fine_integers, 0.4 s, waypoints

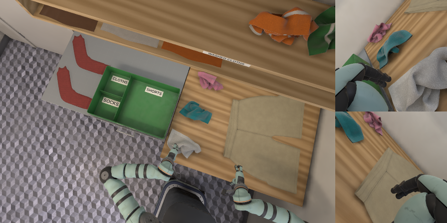R 454 -102 952, 0 -1 -100, 100 0 0, 81, tips 13 -10 103, 18 89 104, 3 90 105. L 435 248 908, 0 -1 -100, -100 0 0, 81, tips 13 10 103, 18 -89 104, 3 -90 105. Base. Camera 432 282 2073, 19 8 -98, 37 -93 0
45365,-10160,95173,22172,22185,-101,8060,1262,-1033,10330,1783,8898,10428,339,8962,10528,43512,24826,90754,22173,-22144,132,8060,1276,1036,10330,1780,-8907,10425,344,-8955,10524,0,0,0

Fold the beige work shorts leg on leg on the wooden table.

45389,-11518,94988,22222,22235,-11,8060,1258,-1031,10331,1785,8896,10429,337,8961,10529,43553,23534,91069,22230,-22211,-5,8060,1276,1036,10330,1780,-8907,10425,344,-8956,10524,-4,-168,-2
